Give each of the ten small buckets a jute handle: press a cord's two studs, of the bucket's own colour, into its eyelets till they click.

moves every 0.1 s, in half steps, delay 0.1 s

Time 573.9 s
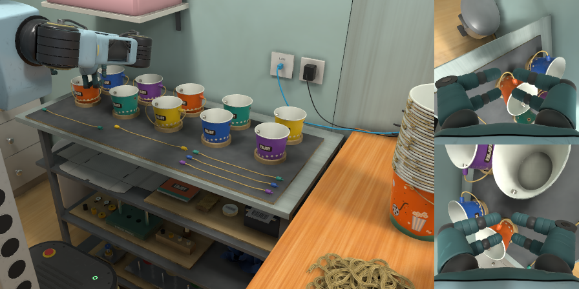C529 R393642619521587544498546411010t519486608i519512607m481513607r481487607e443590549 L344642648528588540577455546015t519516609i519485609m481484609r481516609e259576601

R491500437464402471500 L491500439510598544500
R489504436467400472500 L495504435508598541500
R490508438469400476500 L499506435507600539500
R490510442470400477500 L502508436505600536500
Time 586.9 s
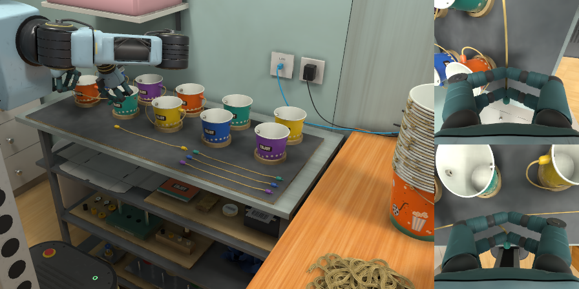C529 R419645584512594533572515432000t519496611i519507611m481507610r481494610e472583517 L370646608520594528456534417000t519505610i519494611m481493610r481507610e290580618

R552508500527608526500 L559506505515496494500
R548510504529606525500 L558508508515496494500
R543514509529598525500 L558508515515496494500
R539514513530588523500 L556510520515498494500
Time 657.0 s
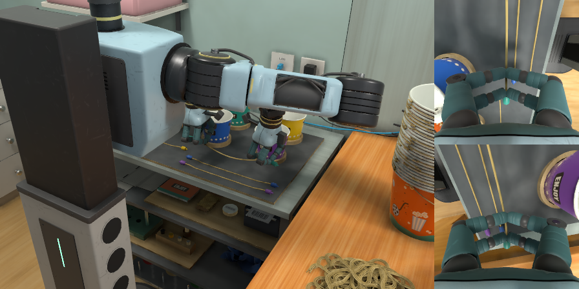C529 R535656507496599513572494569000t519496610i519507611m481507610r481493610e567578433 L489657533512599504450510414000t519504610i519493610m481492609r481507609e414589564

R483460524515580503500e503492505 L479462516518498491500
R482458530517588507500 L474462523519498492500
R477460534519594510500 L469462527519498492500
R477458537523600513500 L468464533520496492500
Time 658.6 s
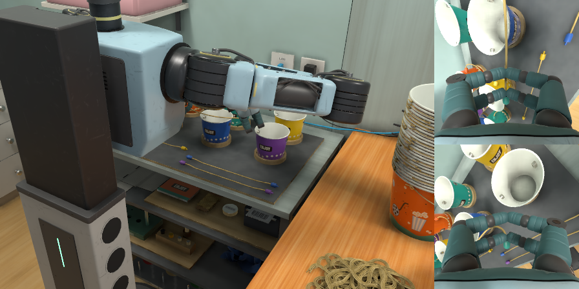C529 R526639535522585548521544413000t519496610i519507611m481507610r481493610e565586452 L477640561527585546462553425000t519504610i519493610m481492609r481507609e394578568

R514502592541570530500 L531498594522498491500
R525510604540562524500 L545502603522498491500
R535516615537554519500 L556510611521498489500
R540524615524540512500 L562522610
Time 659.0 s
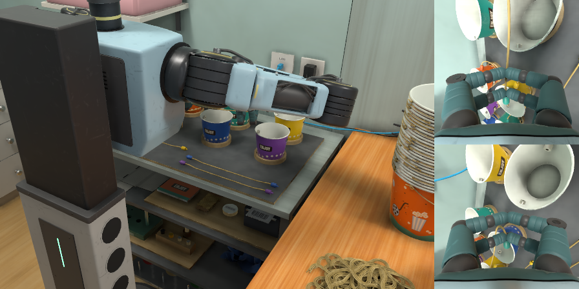C529 R529639547527579555485560422000t519496610i519507611m481507610r481493610e562590458 L481639574529579554465562430000t519504610i519493610m481492609r481507609e395578568

R541534607512526505500e463520571 L560534602507500496500
R537546596496514502500 L555546588496500502500
R533556584488506502500 L552554577488502507500
R531558572480502506500 L550550569484502508500
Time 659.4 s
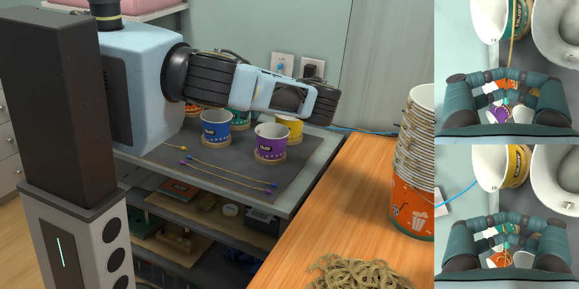C529 R536645567534576555467565431000t519496610i519507611m481507610r481493610e555595472 L492645593530576558467565432000t519504610i519493610m481492609r481507609e403581568

R530554561480500508500 L549538563484502508500
R527542551482500509500 L544526554488500507500
R523530544487500509500 L538518541489500506500
R520518539 L529512530
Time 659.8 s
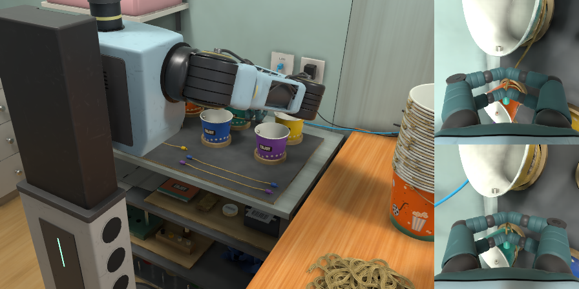C529 R540654577531583547464556425000t519496610i519507611m481507610r481493610e549596481 L499652603526582551463558427000t519504610i519493610m481492609r481507609e413583566

R516510535 L522508520
R513504529 L515506512500500500500
R509502522 L510504506
L505502502
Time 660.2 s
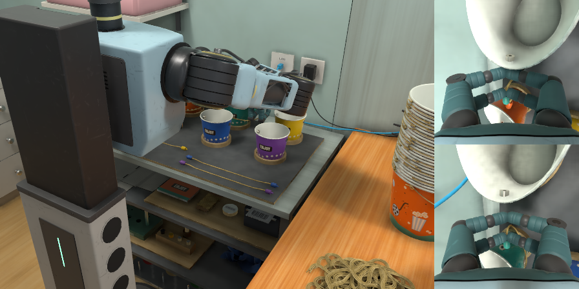C529 R543656583529585544462553424000t519496610i519507611m481507610r481493610e545596485 L503654607525583550462556426000t519504610i519493610m481492609r481507609e417584564

L505500497
hold
L503498496
hold
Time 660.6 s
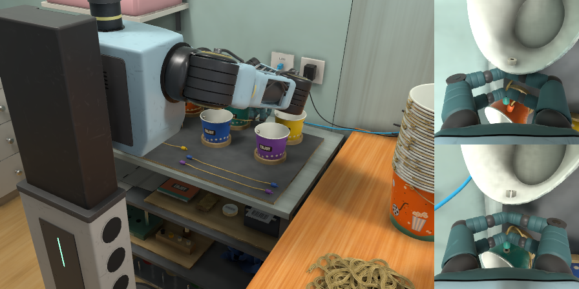C529 R543656584529585545463553424000t519496610i519507611m481507610r481493610e544596485 L504654607525583550462556426000t519504610i519493610m481492609r481507609e418585564

L501498497
Lm500504498
hold
R499498498 Lt500497498i500505497m500503498r500497498
hold
Li500506497m500504498
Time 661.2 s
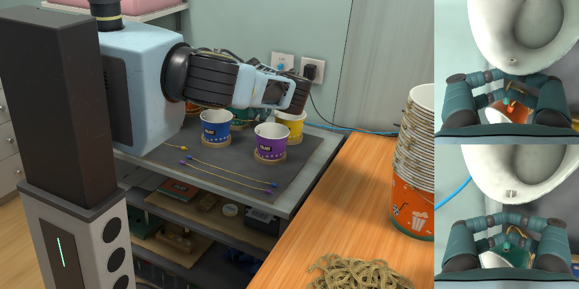C529 R543656584529585545463553424000t519496610i519507611m481507610r481493610e544596485 L504654607525583550463556426000t519504610i519493610m481492609r481507609e419585564

Lt500496497i500506496m500504497r500496497
hold
hold
hold
hold
Li500506496
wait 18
R500498500500498500500
R502498504
hold
hold
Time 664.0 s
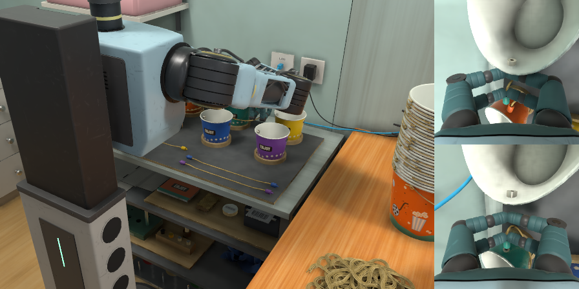C529 R544656584529585545463553424000t519496610i519507611m481507610r481493610e544596486 L504654607525583550463556426000t519504610i519493610m481492609r481507609e419585564

R497498499
R496498500
R494500501
R494500501
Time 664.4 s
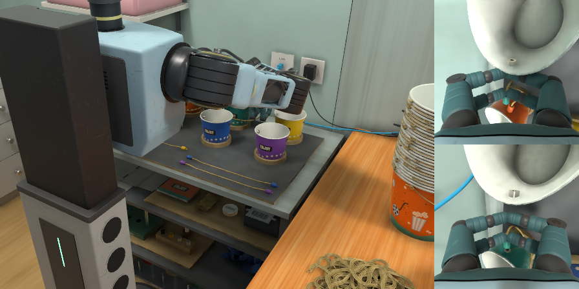C529 R543656585529585545463553424000t519496610i519507611m481507610r481493610e544596486 L504654607525583550463556426000t519504610i519493610m481492609r481507609e419585564

R492500502
R492498502
hold
Lm500504498r500496498
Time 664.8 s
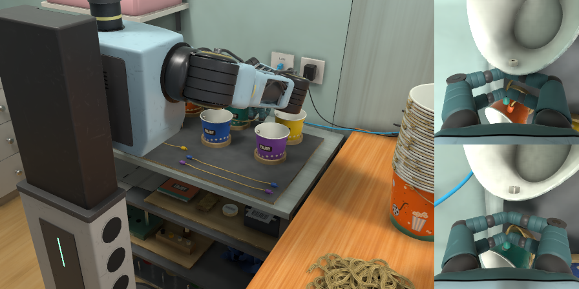C529 R543656585529585545463553424000t519496610i519507611m481507610r481493610e543596487 L504654607525583550463556426000t519504610i519493610m481492609r481507609e418585564

Rm500495497 L501500497i500505496m500503498r500497498
Li500506496
Lm500504497r500496497
hold
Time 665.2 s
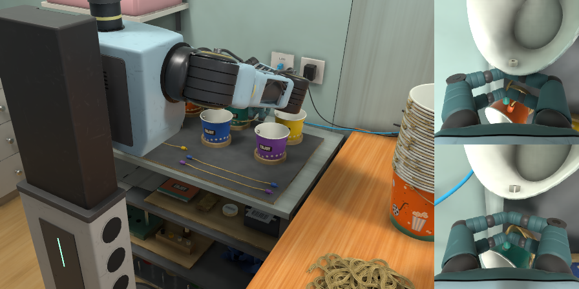C529 R542656585529585545463553424000t519496610i519507611m481507610r481493610e543596487 L504654607525583550463556426000t519504610i519493610m481492609r481507609e419585564

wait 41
R499498498 L498498496
R503498496
R504498495 L496498500
R506498495
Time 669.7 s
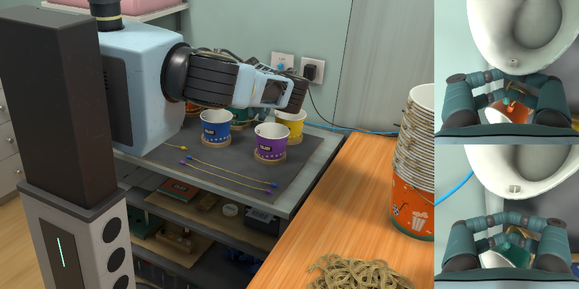C529 R543656585529585545463553424000t519496610i519507611m481507610r481493610e543596487 L504654607526583550463556426000t519504610i519493610m481492609r481507609e418585564

R505498497500498500500 L494498501500498500500
R504500500500496500500 L495498498500494500500
R505500504500492500500 L495498496500492500500
R504498507500490500500 L495498496500490500500
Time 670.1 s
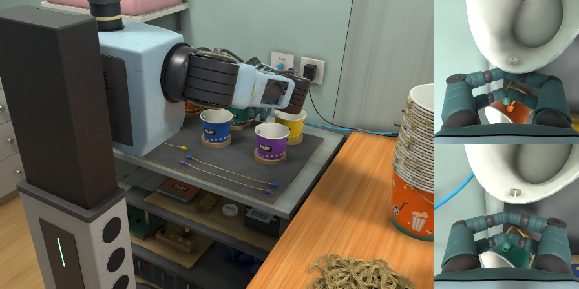C529 R544656585528585545464553423000t519496610i519507611m481507610r481493610e544596486 L503654607525583550464556425000t519504610i519493610m481492609r481507609e418585564

R503498505 L497500495500490500500
R502498504500494500500
hold
L501498497
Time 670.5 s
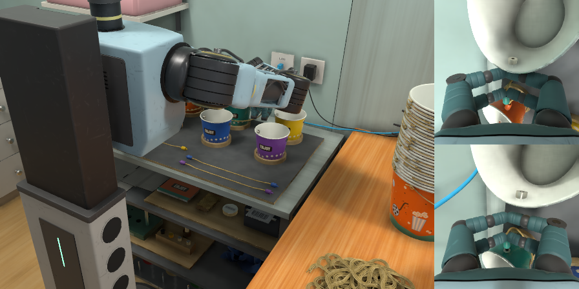C529 R544656586526585546467553421000t519496610i519507611m481507610r481493610e544595487 L503654607522583551467556424000t519504610i519493610m481492609r481507609e419585563

hold
hold
hold
hold
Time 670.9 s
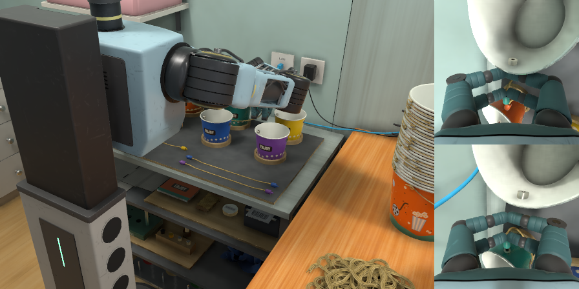C529 R544656586526585546468553421000t519496610i519507611m481507610r481493610e544595487 L503654606522583551467556424000t519504610i519493610m481492609r481507609e419585563

hold
hold
hold
hold
hold
R498498496
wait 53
R499498498501500502500
hold
hold
hold
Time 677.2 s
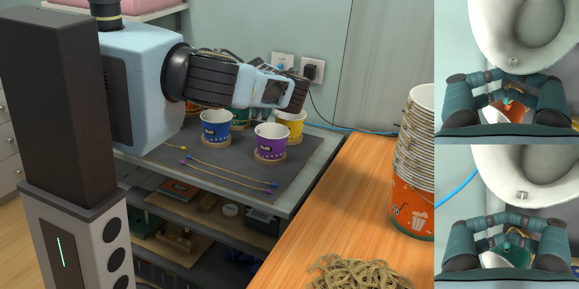C529 R544656586525585547467553422000t519496610i519507611m481507610r481493610e544595486 L503654606522583551467556424000t519504610i519493610m481492609r481507609e419585563

R496498500
R493498499
R491498500
R491498500
hold
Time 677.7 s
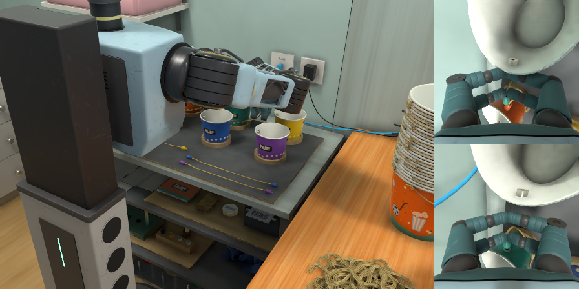C529 R543656587525585547467553422000t519496610i519507611m481507610r481493610e543595487 L503654606522583551467556424000t519504610i519493610m481492609r481507609e419585563

R496498500 L501498497
Lt500497498i500505497m500503498r500497498
hold
hold
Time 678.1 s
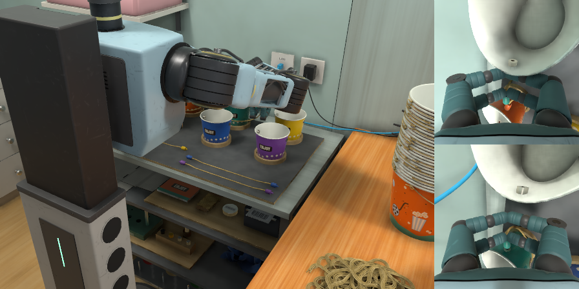C529 R543656587525585547467553422000t519496610i519507611m481507610r481493610e543595487 L503654606522583551467556424000t519504610i519493610m481492609r481507609e420585563

Li500506496
Lm500504498r500496498
Lt500496497m500504497r500496497
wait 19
R496498497500502500500
hold
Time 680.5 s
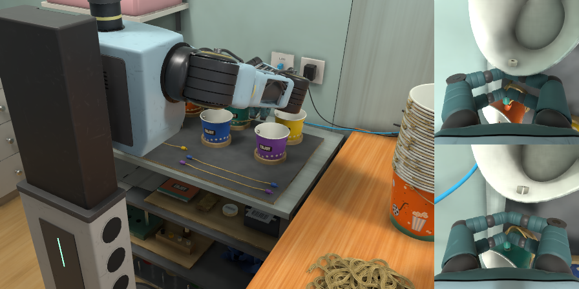C529 R543656587525585547467553422000t519496610i519507611m481507610r481493610e543595487 L504654606522583551467556424000t519504610i519493610m481493609r481507609e420585563

R495498498500504500500
hold
hold
hold
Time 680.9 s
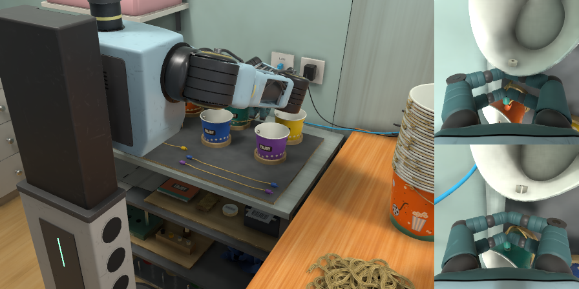C529 R543656587526585546466553422000t519496610i519507611m481507610r481493610e543595487 L504654606522583551467556424000t519504609i519493610m481493609r481507609e420585563

hold
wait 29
R495500498t500506495i500490493m500492494r500508494
Rt500509492i500486488m500488490r500512490
Rt500510491i500484486m500486488r500513488
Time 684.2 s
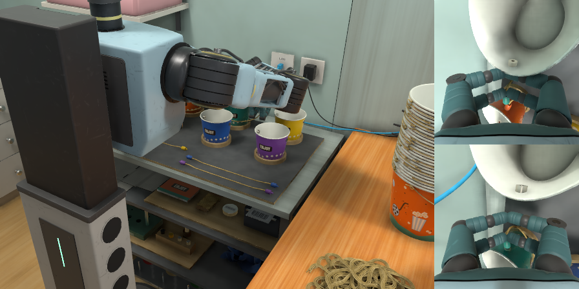C529 R543656587526585546466553422000t519496610i519507610m481506609r481494609e543596487 L504654606522583551467556424000t519504609i519493610m481493609r481507609e419585563

hold
hold
Rm500488489
hold
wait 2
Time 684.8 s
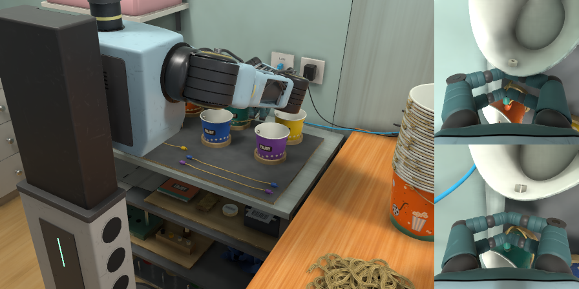C529 R543656587526585546466553422000t519497609i519506610m481506608r481494608e543596487 L503654606522583551467556424000t519504609i519493610m481493609r481507609e419585563

L501500497
R493498499 L503500496
R489498501 L503500494
R486498503 L505500493
R483498507 L509500491
R480498506 L511500492
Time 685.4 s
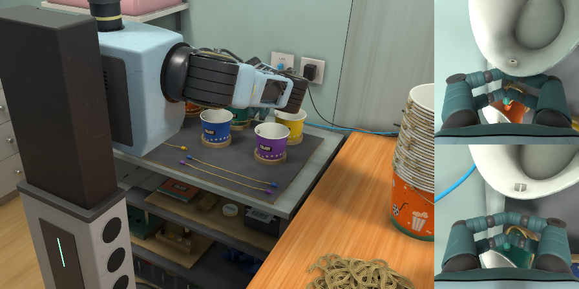C529 R542656587526585546466553422000t519497609i519506610m481506608r481494608e543596487 L504654606522583551467556424000t519504609i519493610m481493609r481507609e420585563

R479500507 L515502490
R479500507 L515502490t500497498
hold
L514502488
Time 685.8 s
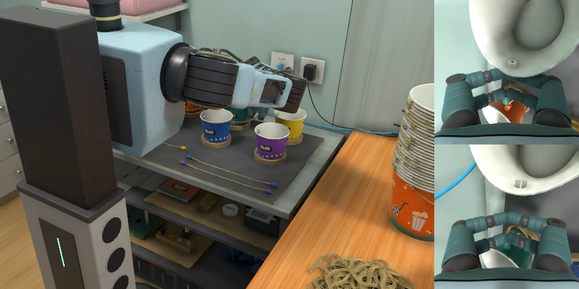C529 R541656587526585546466553422000t519497609i519506610m481506608r481494608e542596488 L504654606522583551468556424000t519503609i519493610m481493609r481507609e420585563

Rr500512490
hold
hold
hold
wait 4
